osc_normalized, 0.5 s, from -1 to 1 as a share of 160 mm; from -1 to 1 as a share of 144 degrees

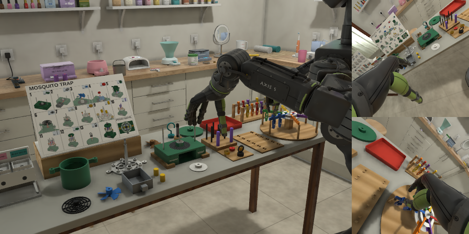R 379 -344 119, 1 0 -100, 90 -44 1, 11, tips 15 28 124, 15 66 126, 6 43 71, -10 41 65, -22 40 58. L 288 452 311, 0 0 -100, -94 35 0, 96, tips 15 12 123, 21 -106 124, 4 -106 125, -13 -107 122, -28 -104 102. Base. Camera -143 1211 646, 55 -76 -33, -81 -58 -2

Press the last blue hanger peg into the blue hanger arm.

[0.015, -0.006, -0.095, 0.003, 0.003, 0.000, 0.78, 0.000, 0.000, 0.000, 0.000, 0.000, 0.000, 0.000, 0.002, 0.020, 0.000, -0.006, 0.000, 0.007, -0.002, 0.009, -0.009, 0.008, -0.001, -0.001, -0.001, 0.000, -1.00, 0.000, 0.000, 0.000, 0.000, 0.000, 0.000, 0.000, 0.000, 0.000, 0.000, 0.000, 0.000, 0.000, 0.000, 0.000, 0.000, 0.000, 0.000]
